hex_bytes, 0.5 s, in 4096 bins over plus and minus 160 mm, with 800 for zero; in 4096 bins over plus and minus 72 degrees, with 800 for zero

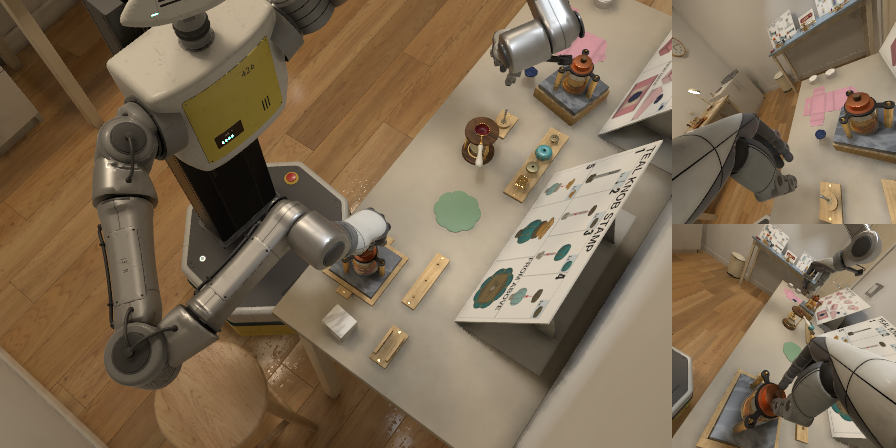R -39 1186 537, 0 100 0, 74 0 67, 6, tips 16 34 134, 17 65 135, 7 48 68, -11 47 60. L 280 1140 907, 0 100 0, -3 0 -100, 18, tips 16 -33 135, 25 -68 135, 7 -68 135, -11 -43 72. Base. Camera 1301, -7 89 44, 100 8 0

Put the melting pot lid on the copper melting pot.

8037F9786800800800E3F8007F18007FF8198008017F086A8017DD872800800800800800800D28800800800800800800800800800800800800800800800
